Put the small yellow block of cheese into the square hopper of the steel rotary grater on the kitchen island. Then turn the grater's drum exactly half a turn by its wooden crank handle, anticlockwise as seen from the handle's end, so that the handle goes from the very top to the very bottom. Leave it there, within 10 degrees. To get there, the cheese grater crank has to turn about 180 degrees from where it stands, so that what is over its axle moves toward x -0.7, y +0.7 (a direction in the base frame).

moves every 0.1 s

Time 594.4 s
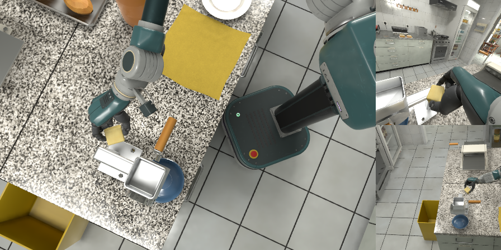C583 R452712272501588453406485470026t515516624i515569626m506545563r490542556l478542551e500651377

R530468467506498494500
R530476463505498493500
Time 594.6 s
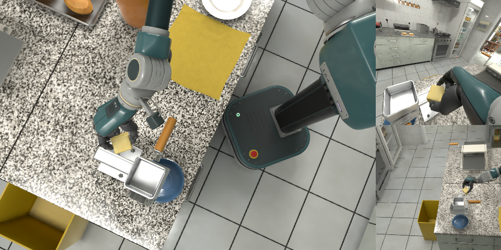C583 R458706266505590457406490468026t515516624i515569626m506545563r490542556l478542551e499644372

R528486460504498493500
R525496461502498494500e493490465
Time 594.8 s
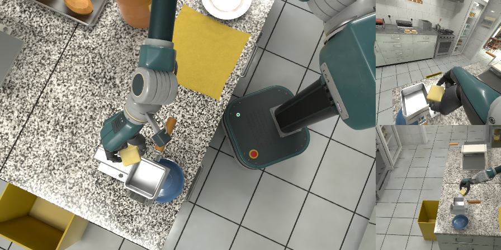C583 R462703260509591459406495467026t515516624i515569626m506545563r490542556l478542551e498641364

R521503467
R515506475500500498500
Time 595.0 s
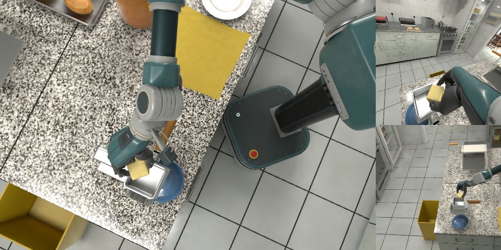C583 R468703250513591461406499466026t515516624i515569626m506545563r490542556l478542551e497639358

R511506483
R507504490
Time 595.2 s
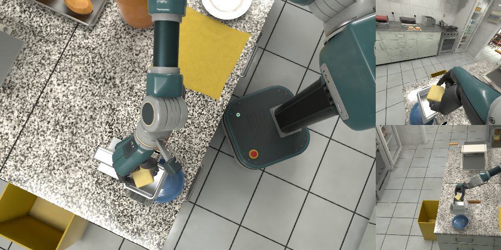C583 R470704247514591461406500466026t515516624i515569626m506545563r490542556l478542551e496640354

R504501495
hold
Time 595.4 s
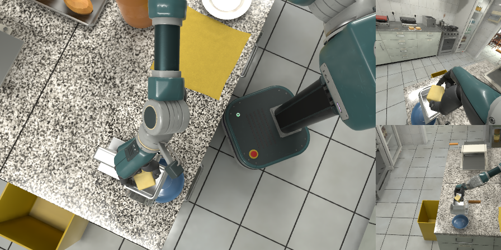C583 R471705245514591461406500466026t515516624i515569626m506545563r490542556l478542551e496640353

hold
hold
R500505499
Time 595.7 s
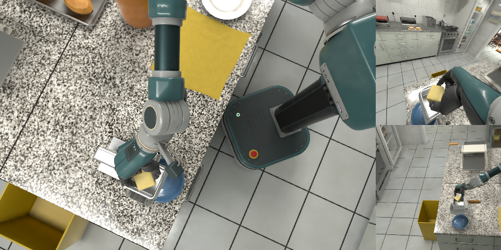C583 R471705245514591460406500466026t515516624i515569626m506545563r490542556l478542551e496640353

R499510499
R499516498
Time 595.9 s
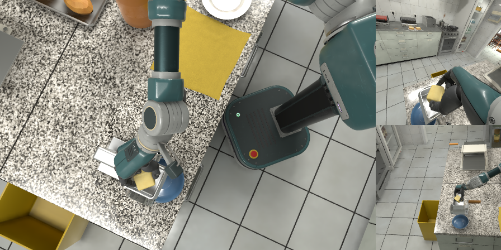C583 R470707245514591461406500466026t515516624i515569626m506545563r490542556l478542551e495642353

R500518498499499500500
R501519499
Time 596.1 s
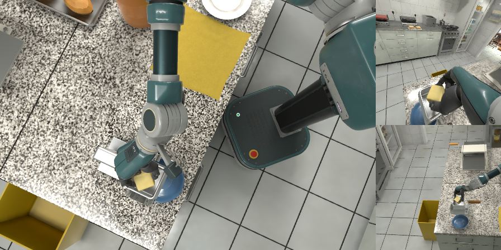C583 R470711245515591460406500466026t515516624i515569626m506545563r490542556l478542551e494644352

R501518500
R502515500
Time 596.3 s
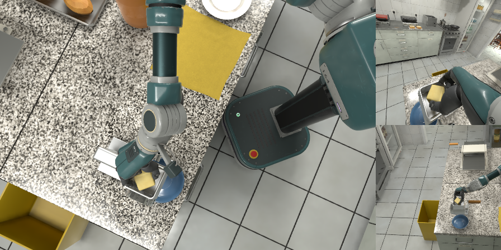C583 R470715245515590460406500465026t515516624i515569626m506545563r490542556l478542551e494647352

R502513499
R502509499e499503497
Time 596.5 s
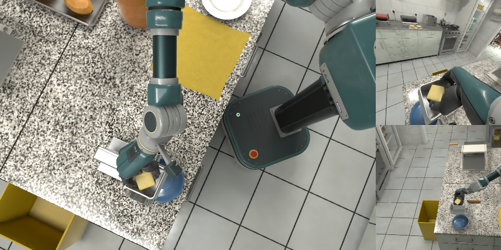C583 R470717245515590460406500465026t515516624i515569626m506545563r490542556l478542551e493648352

R502506499
R502502500
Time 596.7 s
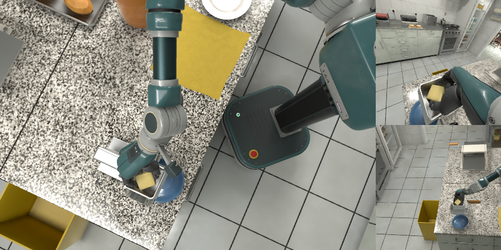C583 R470719245515590460406500465026t515516624i515569626m506545563r490542556l478542551e493648351

R502501500
hold
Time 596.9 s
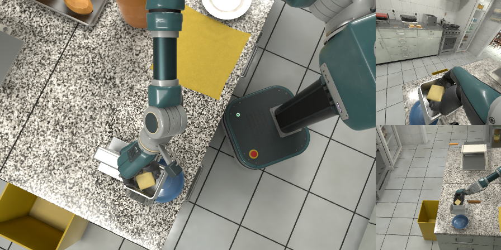C583 R470719245515590460406500465026t515516624i515569626m506545563r490542556l478542551e493649351

hold
hold
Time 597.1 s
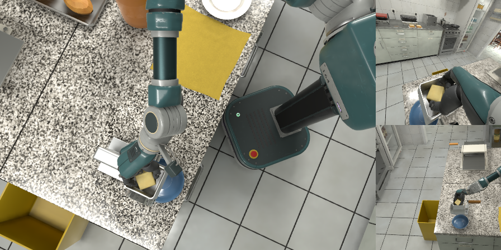C583 R470719245515590460406500465026t515516624i515569626m506545563r490542556l478542551e493649351

hold
R502500499
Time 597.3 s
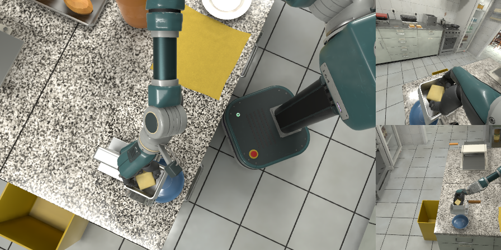C583 R470719245515590460406500465026t515516624i515569626m506545563r490542556l478542551e493649351

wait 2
Rt500508499i501493498
Rt500499500i500499500
Ri500501500
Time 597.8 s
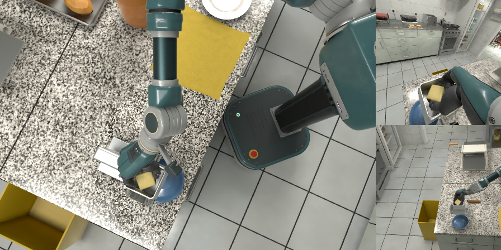C583 R470719245515590460406500465027t515515624i515570625m506545563r490542556l478542551e493649351

Rt500498500i500501500
Rt500499500i500502500
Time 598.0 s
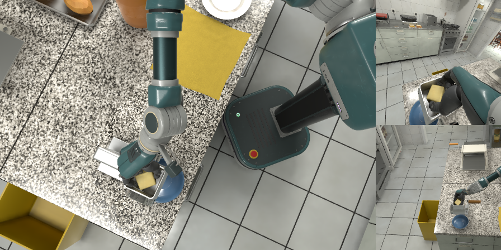C583 R470719245515590460406500465029t515513625i515571626m506545563r490542556l478542551e493649351

Rt500498500i500502500
Rt500496500i500509500m500499504r500500503l500499503
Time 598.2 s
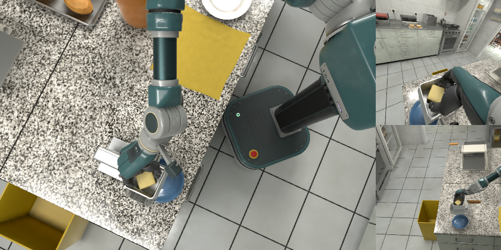C583 R470719245515590460406500465031t515513625i515572626m506545563r490542556l478542551e493649351

Rt500497500i500508500m500500506r500499504
Rt501500500i500505500m500500506r500497504l501498506
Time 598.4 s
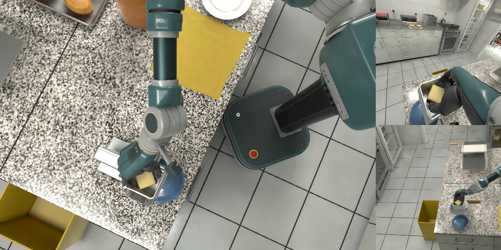C583 R470719245515590460406500465035t515510625i515578626m506544567r490542558l478541553e493649351

R501500499t500503500m500500506r500499505
R501497499t500504500m500499505l500500503
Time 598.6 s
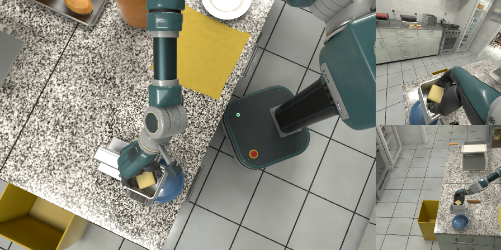C583 R470719245515590460406500465036t515510625i515579626m506544569r490540560l478540555e493649351

R501492500i501502500r500500504l500500502
R502485504m500500502l500500502
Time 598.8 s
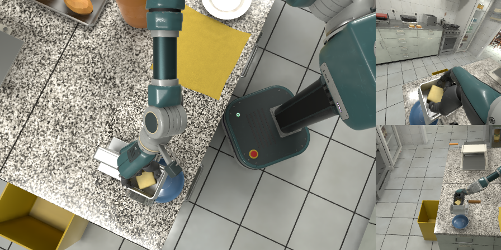C583 R470718245515590460406500465033t515513625i515579626m506543573r490541563l478540557e493648351

R504481511r500500502
R505482515500503498500i500500499
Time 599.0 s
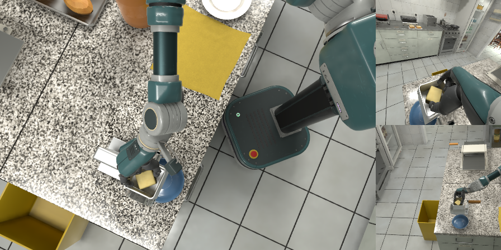C583 R470714247515590460406500465033t515514625i515580626m506544574r490540565l478539559e494646354

R505488515499507494500i499499500r500500501
R505493513498511490500
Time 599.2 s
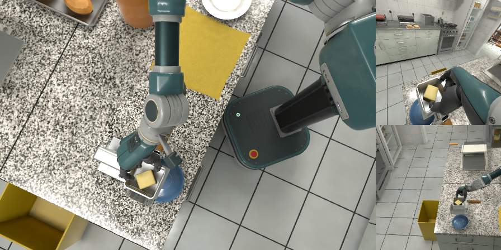C583 R471711251516590458405503470033t515514625i515580625m506544574r490540565l478540559e495644357

R505496513497512487500
R505497514497513487500
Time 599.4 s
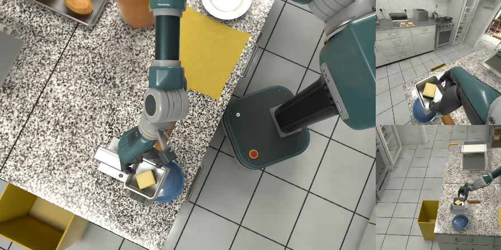C583 R472711253519588456403509476032t515514625i515580626m506544574r490540566l478540559e496644360

R505498516497513487500
R507498517497513487500
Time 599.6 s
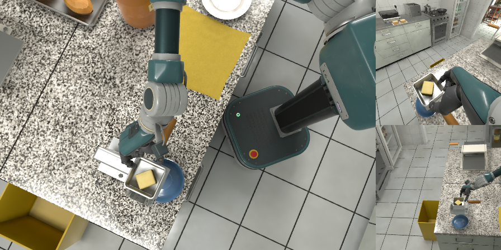C583 R473710256524584451403520487032t515514625i515579626m506544574r490540566l478540559e496645363

R507499517497513487500
R507500516497513487500e505500516
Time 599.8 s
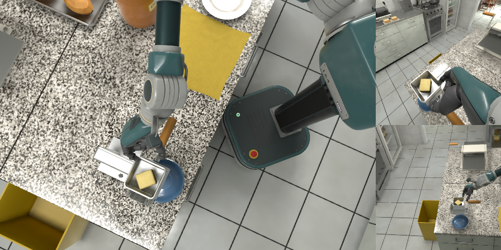C583 R474710260526580446404529496032t515514625i515579626m506544574r490540566l478540559e497645367

R507501515497513487500
R506501516497513487500
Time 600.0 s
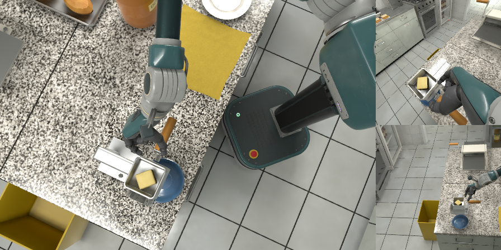C583 R475710263528576442407538504032t515514625i515579626m506544574r490540566l478540559e498645370

R507502516497513487500
R508503516497513487500
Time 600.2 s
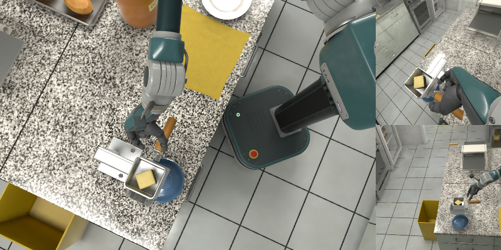C583 R476710266529573438411544510032t515514625i515579626m506544574r490540566l478540559e499646373

R508503515497513487500
R508503515497513487500
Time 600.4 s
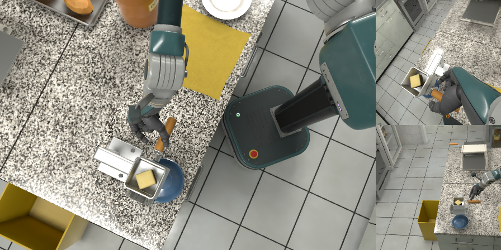C583 R477711270530567433418555519032t515514625i515579626m506544574r490540566l478540559e501648377

R508504515497513487500
R509505516497512488500
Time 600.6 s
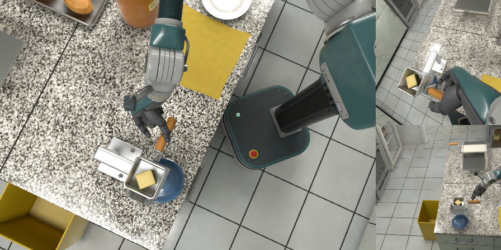C583 R479711273529563428426563525032t515514625i515579626m506544574r490540566l478540559e502649380

R510506516498510490500
R512509514499506493500
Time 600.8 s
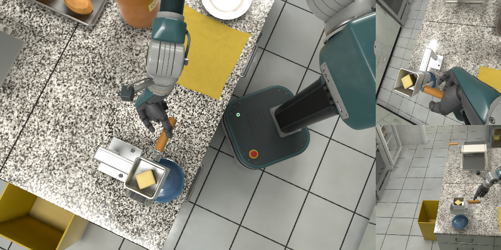C583 R481712277528559425433569529032t515514625i515579626m506544574r490540566l478540559e504650384

R514514510
R513515505
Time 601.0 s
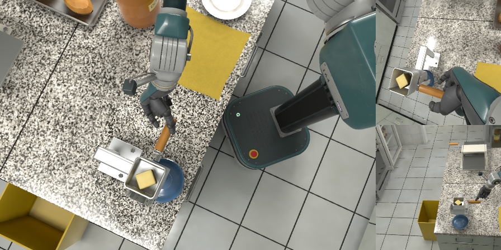C583 R483715279528558424436571530032t515514625i515579626m506544574r490540566l478540559e505652386

R509512499500500500500e500501501
R505507497e499500499
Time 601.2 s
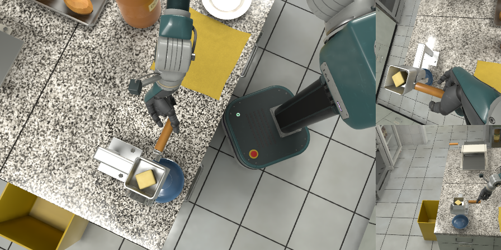C583 R485717280529558424436571530032t515514625i515579626m506544574r490540566l478540559e505653386

hold
hold
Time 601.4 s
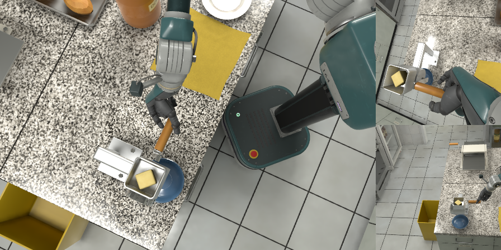C583 R485719279528558424436571530032t515514625i515579626m506544574r490540566l478540559e504653386

hold
Rt500503500i500497500
